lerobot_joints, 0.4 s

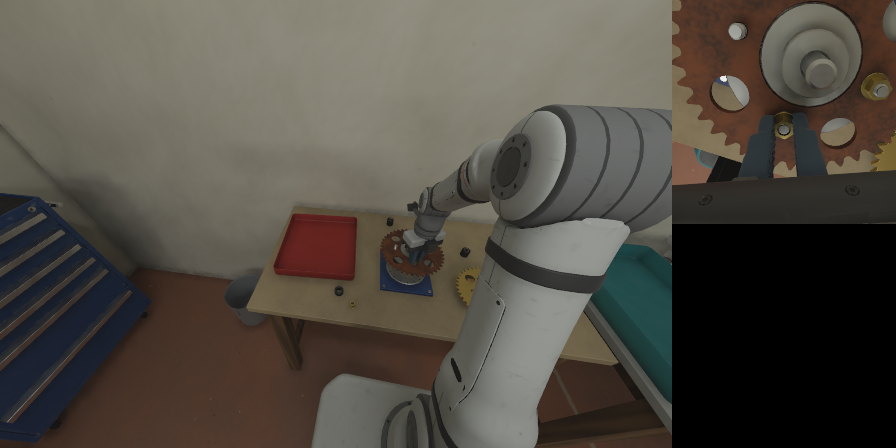R joints 0 16 120 0 44 -29, 494 -2 146, 0 0 -100, 48 -88 0, 14. Torso joints 465. Base. Head 10 42. Camera 6 165 703, 73 13 -67, 18 -98 0
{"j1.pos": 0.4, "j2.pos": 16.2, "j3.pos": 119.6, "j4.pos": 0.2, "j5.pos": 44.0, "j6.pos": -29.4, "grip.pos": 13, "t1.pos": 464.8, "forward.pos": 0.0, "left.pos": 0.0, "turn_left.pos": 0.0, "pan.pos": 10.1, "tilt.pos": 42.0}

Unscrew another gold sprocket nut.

{"j1.pos": 0.2, "j2.pos": 16.2, "j3.pos": 119.6, "j4.pos": -0.2, "j5.pos": 43.9, "j6.pos": -84.8, "grip.pos": 0, "t1.pos": 464.8, "forward.pos": -0.1, "left.pos": 0.0, "turn_left.pos": 0.0, "pan.pos": 10.0, "tilt.pos": 42.0}
